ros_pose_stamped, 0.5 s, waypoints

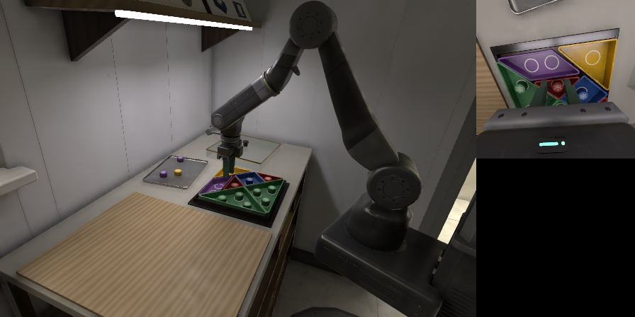R 556 109 77, 1 0 -100, 37 -93 0, 34. Base. Camera -76 727 548, 63 -66 -42, -71 -71 6
pose: {position: {x: 0.5563, y: 0.1088, z: 0.0773}, orientation: {x: -0.982, y: -0.187, z: -0.003, w: 0.002}}
gripper: {position: 0.0338}
base: {forward: 0.0000, left: 0.0000, turn_left: 0.000}

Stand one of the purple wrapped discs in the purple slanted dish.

pose: {position: {x: 0.7146, y: 0.1950, z: 0.0912}, orientation: {x: -0.996, y: -0.091, z: -0.020, w: 0.002}}
base: {forward: 0.0002, left: 0.0001, turn_left: 0.000}
